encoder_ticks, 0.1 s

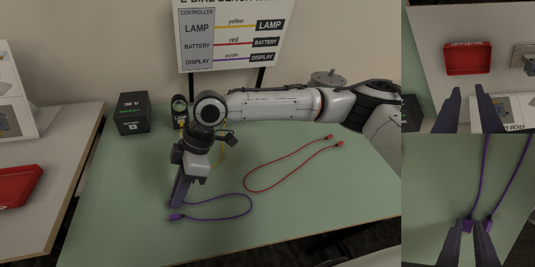R joints 82 34 -89 110 100 -70 -11, 358 -16 22, -19 38 -90, -97 8 24, 19. L joints 124 80 -90 112 95 -98 33, 439 401 258, 42 0 -91, 0 100 0, 26. Torso joints 318. Base. Head -16 44. Camera 149 -23 451, 69 -20 -69, -28 -96 0
2979,2439,1034,3298,3185,1250,1927,19,3456,2957,1029,3319,3128,933,2418,26,318,0,0,2048,1866,2548

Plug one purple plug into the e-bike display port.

2997,2452,1015,3383,3079,1280,2001,19,3456,2956,1029,3319,3128,933,2418,26,318,0,0,2048,1865,2548
